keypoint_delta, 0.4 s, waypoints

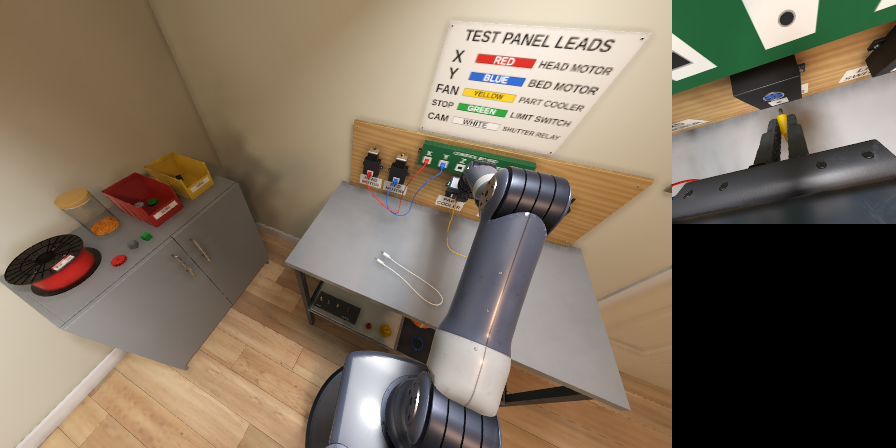R 471 584 653, 23 84 50, 91 0 -42, 12. Base. Camera 1537, 0 75 66, 100 0 0

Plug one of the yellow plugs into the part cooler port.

R502517509510502493489502502 B500500500
